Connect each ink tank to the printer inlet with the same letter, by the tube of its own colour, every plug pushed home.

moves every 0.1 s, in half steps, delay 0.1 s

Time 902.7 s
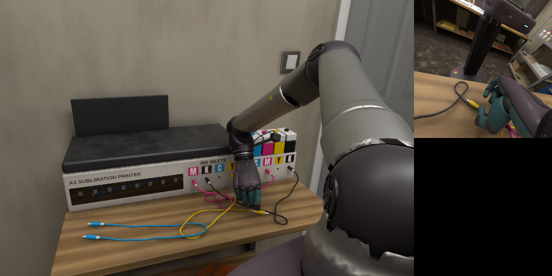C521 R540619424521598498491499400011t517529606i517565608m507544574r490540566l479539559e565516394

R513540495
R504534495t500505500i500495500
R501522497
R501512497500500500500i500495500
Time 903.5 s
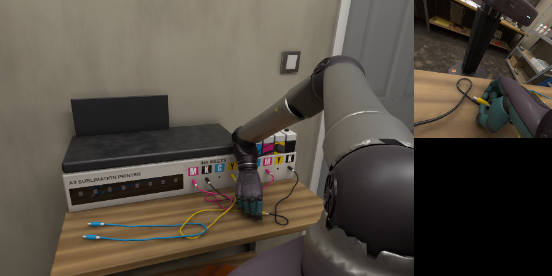C521 R542626424521598497486500401002t517533606i518558608m507544574r490540566l479539559e569523395

Rt501511495i502489493m500500497r500500497l500501498
Rt502517492i503484490l501500497
Rt502517492i503485491m500500497r500500497l501501497
Rm500500497r500500497l501501498
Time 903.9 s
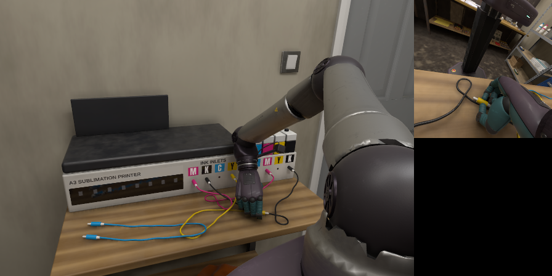C521 R542626424521598497486500401000t518535605i519555607m507544571r490540563l479539557e569523395

R501502497t502517491i503484490m500500497r500500497l501500498
Rt502517491m500500497r500500497l500500498
Rm500500497l500500498
Rt502517491m500500497r500501497l500500498
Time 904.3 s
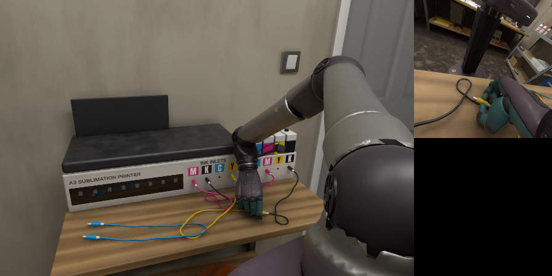C521 R542626424521598497486500401000t518535605i519555608m507544567r490540560l479540554e569523395

R501488497
R501466497m500500497r500501498l500501498
R503436501500494500500
R508408507500484500500
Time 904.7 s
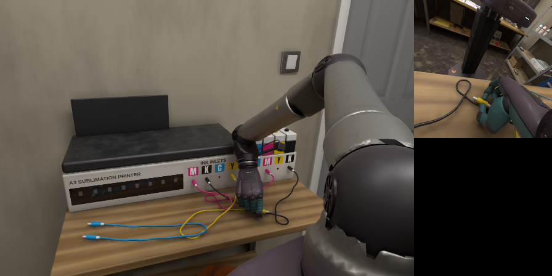C521 R542623424521598497486500401000t518535606i519555608m507544564r490541557l478540552e569522395

R514412513500472500500t502518490i504483489m500501499r500501499l500501499
R520438519500460500500
R524470521498454501500
R525486525500452500500
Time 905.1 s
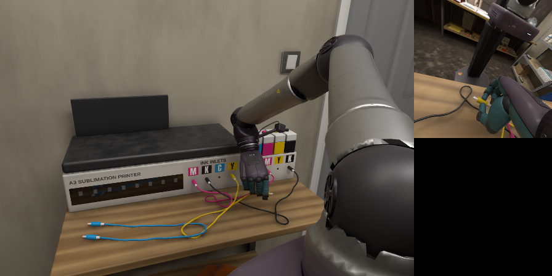C521 R545611426521598501503500400000t517536606i519555608m507545563r490542556l478542551e569513392

R526494526500452500500
R527494524500450500500
R527496524500450500500
R525496525500450500500
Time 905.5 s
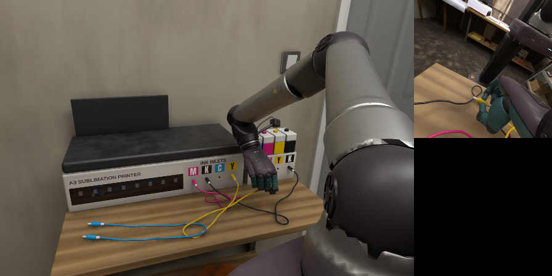C521 R549610431519598506531500405000t517536606i519555608m507545562r490542556l478542551e567511392

R526496526500450500500
R526496526500450500500
R527496524500450500500
R527496524500452500500
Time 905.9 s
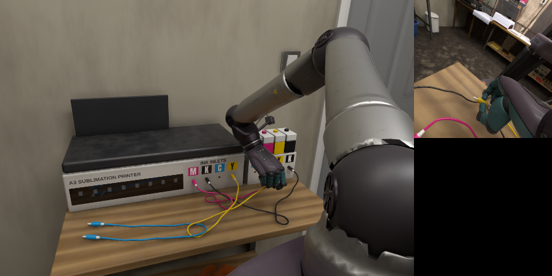C521 R553609436516598511557500418000t517536606i519555608m507545562r490542556l478542551e566510392

R528494525501452502500
R526494526501452502500
R526496526500450500500
R526496526500450500500
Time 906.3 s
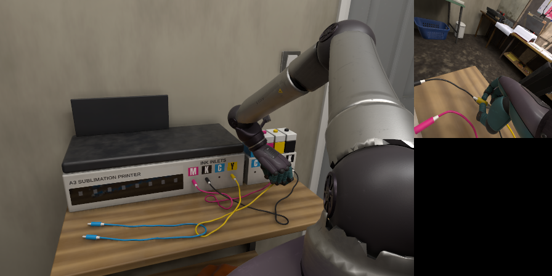C521 R558609441512598515578500437000t517536606i519555608m507545562r490542556l478542551e567506390

R526496526500450500500
R528494525500450500500
R528496525500450500500
R528494525500452500500
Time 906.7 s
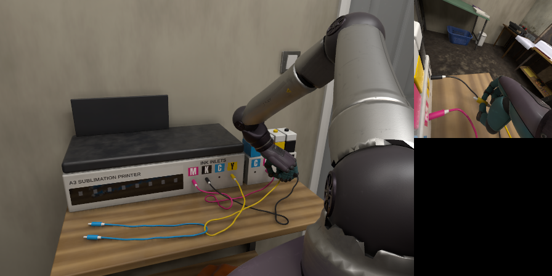C521 R562608445507598517593500463000t517536606i519555608m507545562r490542556l478542551e569503388

R526494526500452500500
R526496526500452500500
R526496526500450500500
R526494526501450502500
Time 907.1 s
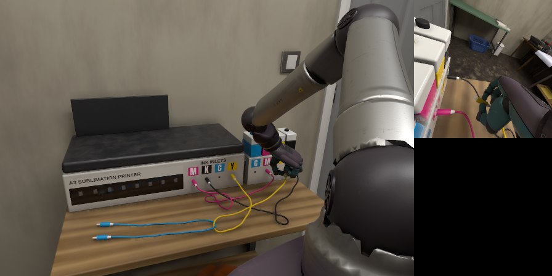C521 R566608450502598518600500491000t517536606i519555608m507545562r490542556l478542551e573500385

R526496526501452502500
R525498527502452499500
R518510531502458499500
R510528538500468500500
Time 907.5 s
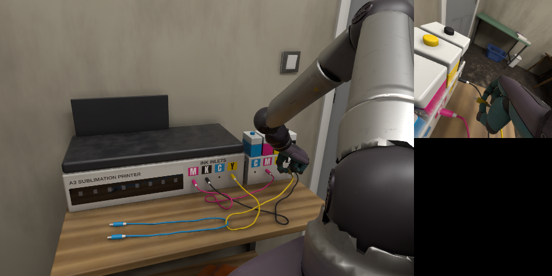C521 R571608455497598518598500519000t517536606i519555608m507545562r490542556l478542551e578498382

R500540541500480500500
R496542537
R493532525
R495518512
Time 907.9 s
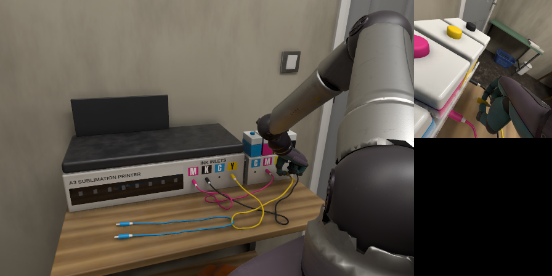C521 R571614462495598517595500531000t517536606i519555608m507545562r490542556l478542551e579503384

hold
hold
hold
hold
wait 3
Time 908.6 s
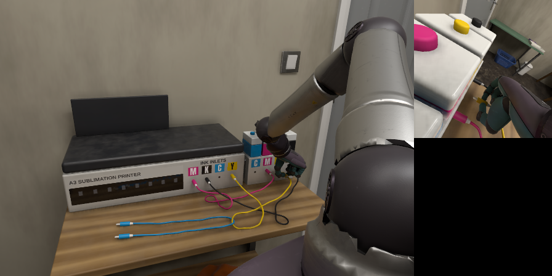C521 R571616463495598517595500530000t517536606i519556609m507545562r490542556l478542551e578505386

hold
R499496498
hold
hold
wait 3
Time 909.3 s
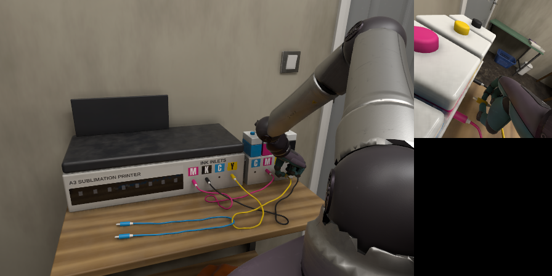C521 R570615463495598517595500530000t517536606i518556609m507545562r490542556l478542551e578505386

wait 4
Rt502517490i504482487r499501499
hold
hold
hold
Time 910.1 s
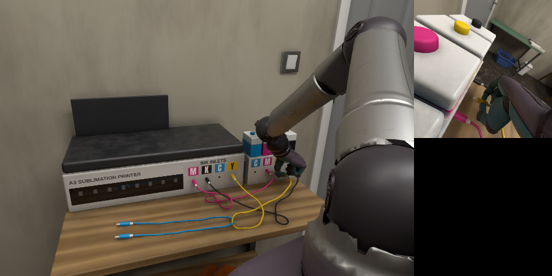C521 R570615463495598517595500530000t517536606i519556609m507545562r490543556l478542551e578505386

hold
hold
hold
hold
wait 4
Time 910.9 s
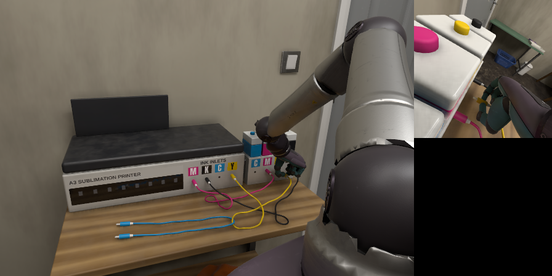C521 R570615463495598517595500530000t517536606i519556609m507545562r489543556l478542551e578505386

hold
hold
hold
hold
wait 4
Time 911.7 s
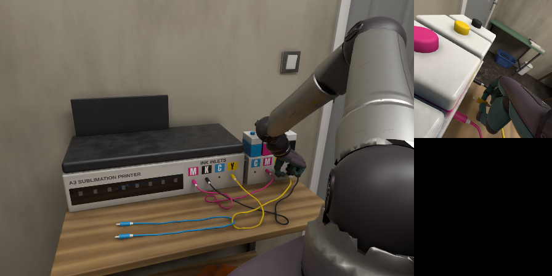C521 R570615463495598517595500530000t517536606i519556609m507545562r489543556l478542551e578505386

hold
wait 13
R496498509501502502500
R491498521
R488498528501502502500
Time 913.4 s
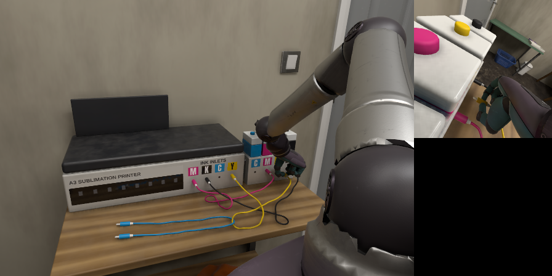C521 R570615464495598517595500530000t517536606i519556609m507545562r489543556l478542551e578505386

R490498527
R493498520
R495498516
R497498511
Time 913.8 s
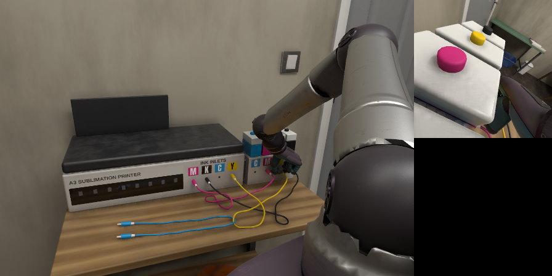C521 R569615468494598517596500529000t517536606i519556609m507545562r489543556l478542551e576508388

R496498509503500501500
hold
hold
Rt505517491
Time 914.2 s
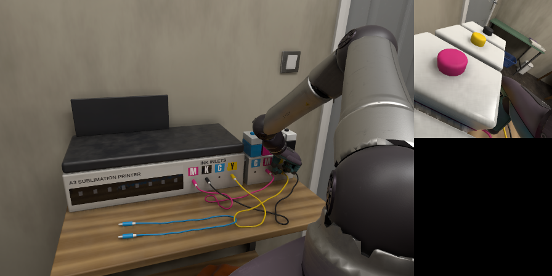C521 R569615469494598518596500529000t515536606i519556609m507545562r489543556l478542551e576509388

hold
hold
R496498505
R498498492
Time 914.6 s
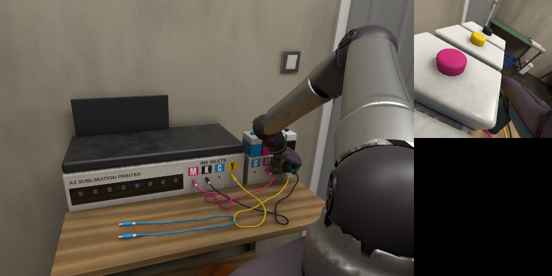C521 R569615469494598518596500529000t515536606i519556609m507545562r489543556l478542551e576509388

R504498479503500501500
R509498467505500502500
R512498461508500502500
R510496469
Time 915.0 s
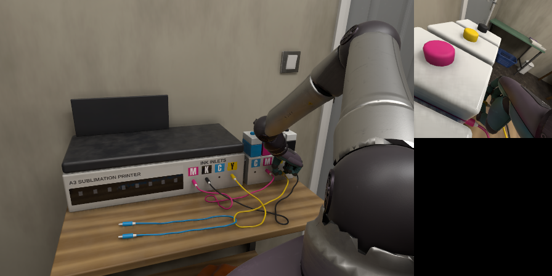C521 R569616466494598520596500529000t518536606i519555609m507545562r489543556l478542551e577507387

hold
hold
hold
hold
hold
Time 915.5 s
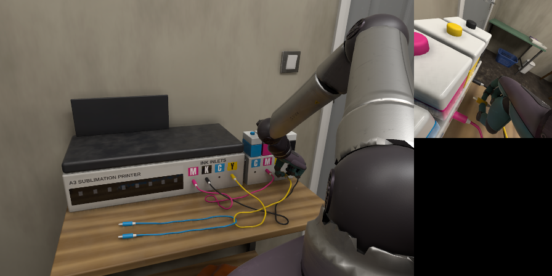C521 R570615463493597522596500529000t518536606i519555609m507545562r489543556l478542551e578504385

hold
R497498511500496500500
R492498523499492498500e502516508
R491500528
R492500526
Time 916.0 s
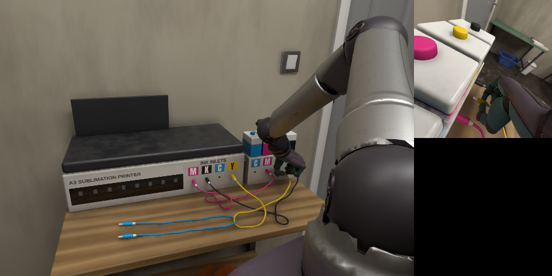C521 R570615466493597521595500532000t518536606i519555609m507545562r489543556l478542551e578505386

R491498521
R492498518
hold
hold
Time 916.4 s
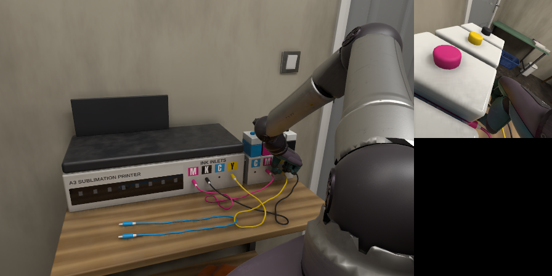C521 R569615469493597521595500532000t518536606i519555609m507545562r489543556l478542551e578508387

hold
hold
R497496506
R493496511
R491494517
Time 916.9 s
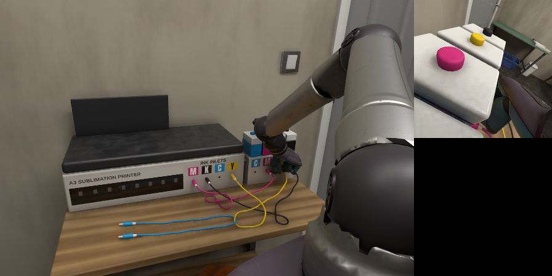C521 R568615470493597521595500532000t517536606i519555609m507545562r489543556l478542551e577508388

R489494518
R488494519503502501500
R488496519
R490496515
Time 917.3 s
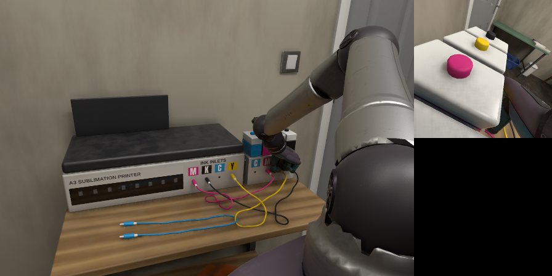C521 R568615471493597521595500532000t516536606i519555609m507545562r489543556l478542551e576509388

Rt504517490i504483488
hold
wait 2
R498498501500500500500t503509495i502490494
R502498492t501500500i500499500
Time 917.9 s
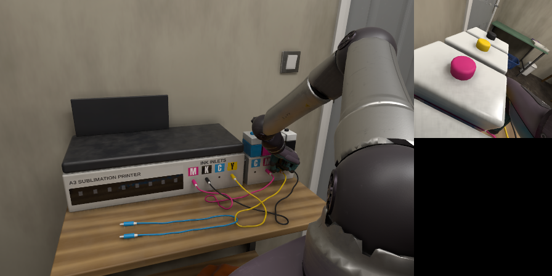C521 R568615472493597522595500531000t515536606i518556609m507545562r489543556l478542551e576510389

R503500489t500498500i500502500
Rt500496500i500504500
Rt500494500i499508499m500499503r500499502l500499501
R502496495t501493501i499507499m500499507r501497503l501497503
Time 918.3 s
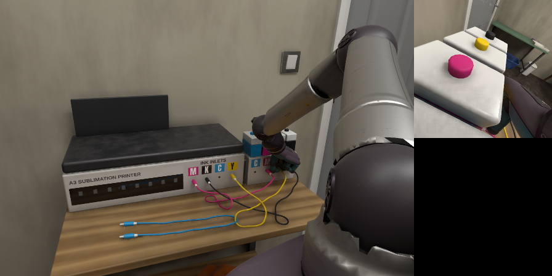C521 R568615471493597522595500531003t515534606i518558609m507545562r489543556l478542551e576509388

R501482490t502494501i500503499m500498507r500498506l500499504
R500466484t502492501i500504500m499500506r500499504l501499503
R494446469500496500500t501493501m499500505l500501504
R482436453500492500500t501500500i499501500r500500502l501499504
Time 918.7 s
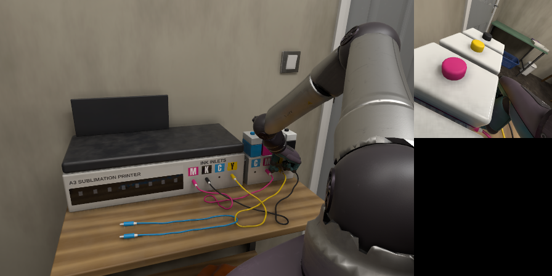C521 R568613470493597522595500531012t517527606i518564608m507543570r490540561l478540555e577507387

R448446437500482500500t500504500r500500502l501499504
R416470428500474500500i500499500m500500501r500500502
R393490425500466500500r500500502
R384498426500464500500r500500502e472470491
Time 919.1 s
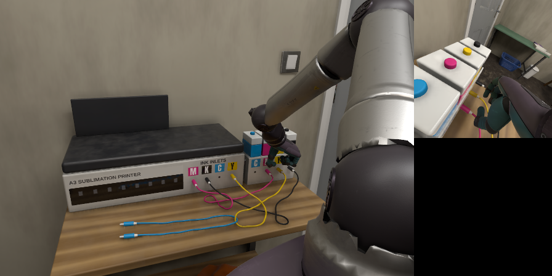C521 R561604461491597521592500539012t518528607i517566608m506543573r490540564l479539559e577496381

R381500425500464500500t500501500r500500502e471476493
R381500425499464498500e469480497
R381500425497464499500
R381500425498464501500
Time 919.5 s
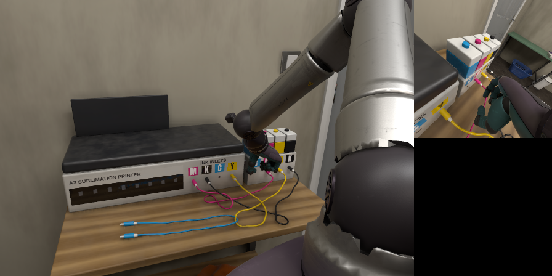C521 R541605449488597519582499557010t518529607i518565608m506543574r490540566l479539559e571491380

R381500425498464501500
R384502426500464500500e457494506
R382500427500464500500e457500509
R382502427500462500500e453504511
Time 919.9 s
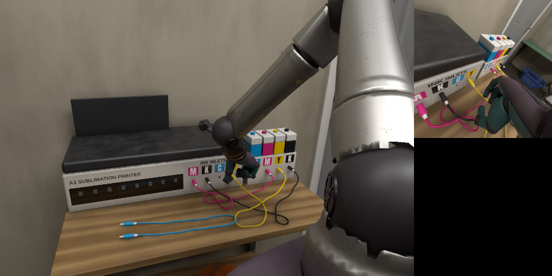C521 R521605436484598515568500573010t518529607i518565608m506543574r490540566l479539559e564489380

R382500427500462500500e450504513
R382500427498464501500e445506513
R382500427498464501500e440508511
R382502427498464501500e438512512
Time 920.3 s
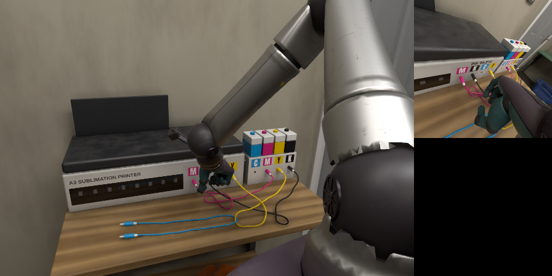C521 R501605424481598512551499586010t518529607i518565608m506543574r490540566l479539559e556489382

R384502426499464498500e435514512
R384502426500464500500e432518511
R382504427500464500500e429520508
R385510427500464500500e427526509
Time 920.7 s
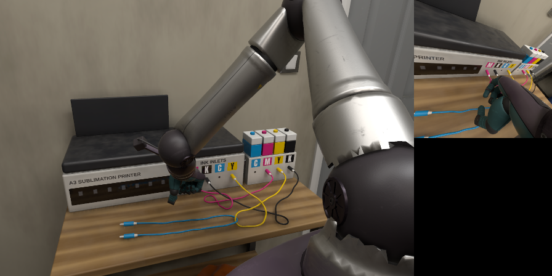C521 R481605412480598507532500595010t518529607i518565608m506543574r490540566l479539559e545491384

R398528434500470500500e425540513
R416546444500478500500e428554518
R444554463
R468548477
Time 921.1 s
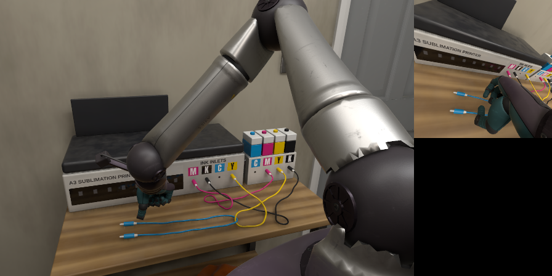C521 R462610400480598503514500599010t518529607i518565608m506543574r490540566l479539559e532497386

R490530490
hold
R502504499
hold
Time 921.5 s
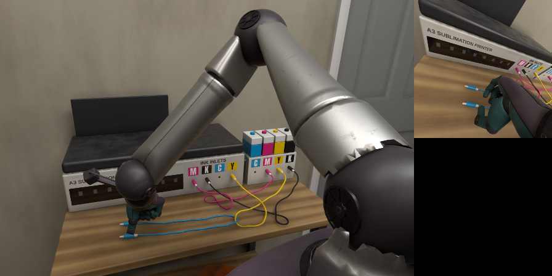C521 R458616398480598503512500599010t518529607i518565608m506543574r490540566l479539559e526503388

hold
R502498499500498500500
hold
hold
hold
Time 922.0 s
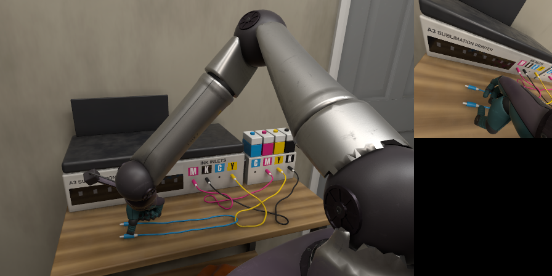C521 R458616398479598502511500599010t518529607i518565608m506543574r490540566l479539559e526503388

hold
hold
R503500501
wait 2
R494512501500502500500t500499500i500501500
R485526502500504500500
R481538499
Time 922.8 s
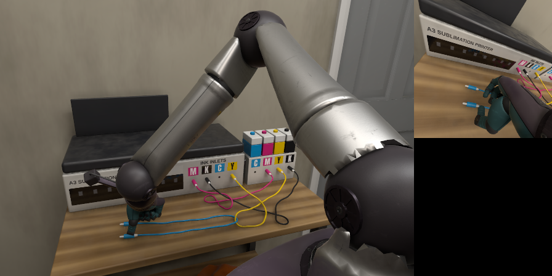C521 R458617398479598503512500599011t518529607i518566608m506543574r490540566l479539559e526504388

R484542500498504501500
R491538500
R497532499t500505500i500495500
R499522498501500502500
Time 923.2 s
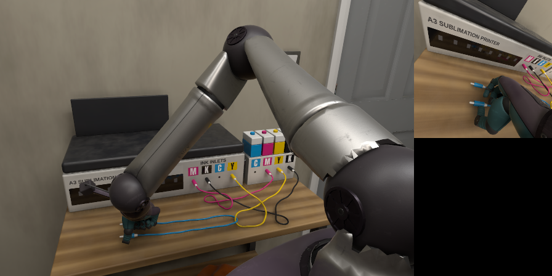C521 R455624398479598502514501599011t518528607i518566608m506543574r490540566l479539559e522510389

R502512499i501495500
Ri501495500
Rt500501500i501495500
Rt500502500i500495500
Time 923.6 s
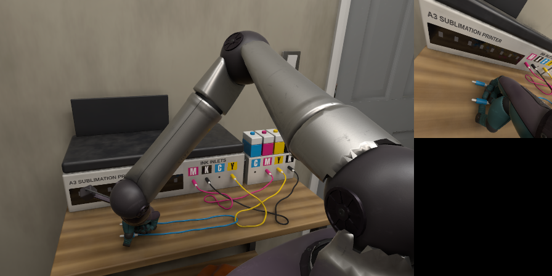C521 R455626398479598503513500599003t518533607i519560608m506543574r490540566l479539559e521512390

Rt500499499i500499499
Rt500505496i501494496m500500499r500500499l500501499
Rt501512493i502488492m500500497r500500497l500500498
Rt502516491i503485490l501500497
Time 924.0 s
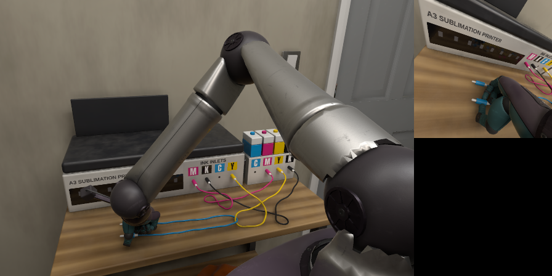C521 R455627398479598503514500599001t518534605i519557607m506543573r490540565l479539559e521512390

Rt502515492i503486492m500500497r500500497l501500497
Rt501512495i502489495m500500497r500500497
Rt500507497i501493497m500500497r500500497l500500498
Rt500506497i501494497m500500497r500500497l500500498
